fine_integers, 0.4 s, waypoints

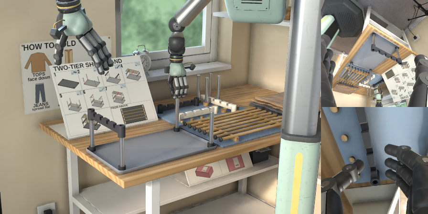R 443 -541 89, 0 1 -100, -74 67 1, 32, tips 0 -26 145, 23 24 147, 0 24 147, -23 25 146. L 460 361 405, -4 -26 -97, 99 -14 0, 126, tips 0 76 145, 23 -74 147, 0 -74 147, -23 -74 147. Base. Camera -114 1518 666, 28 -92 -29, -96 -29 1
44258,-54051,8852,-12736,28696,107,3217,0,-2578,14479,2303,2419,14677,0,2408,14664,-2303,2451,14628,46042,36103,40474,22349,19330,-3005,12610,0,7573,14487,2303,-7403,14656,0,-7403,14656,-2303,-7403,14656,0,0,0

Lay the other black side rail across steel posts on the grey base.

44045,-55938,7196,-13829,28201,-30,3246,0,-2595,14477,2303,2478,14674,0,2419,14658,-2303,2379,14603,46046,36117,40458,22350,19331,-3011,12610,0,7573,14487,2303,-7403,14656,0,-7403,14656,-2303,-7403,14656,5,-1,0
